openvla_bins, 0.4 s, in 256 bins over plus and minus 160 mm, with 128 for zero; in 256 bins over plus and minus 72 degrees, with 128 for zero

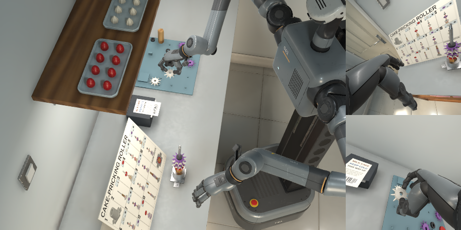R -11 -200 1932, -5 65 76, -89 -38 27, 14, tips 17 25 108, 26 66 109, 6 44 65, -13 42 58. L 137 275 1489, -2 56 83, 96 -22 17, 96, tips 17 13 122, 29 -106 123, 6 -107 125, -18 -107 121. Base. Camera 2437, 1 -56 -83

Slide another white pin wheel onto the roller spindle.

123 172 68 128 122 120 0 128 128 128 128 128 128 128 128 128 128 128 128 128 128 128 128 128 128 255 128 128 128 128 128 128 128 128 128 128 128 128 128 128 128
